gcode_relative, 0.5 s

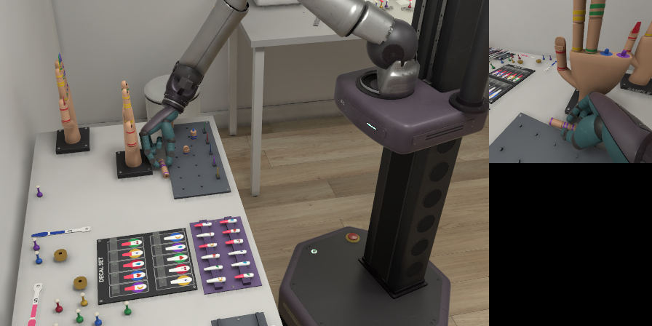R 573 -179 779, 5 59 -81, 99 -15 -5, 6, tips 16 32 125, 15 61 125, 6 44 74, -10 40 66, -22 39 60. Base. Camera 922 966 1629, -37 -72 -58, -90 44 1

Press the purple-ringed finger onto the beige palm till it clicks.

G91 G1 X0.0 Y0.0 Z0.0 A0.0 B0.0 C0.0 S0.0
M100 (thumb) 1.2 6.7 -1.7
M100 (index) 1.1 -6.6 -1.4
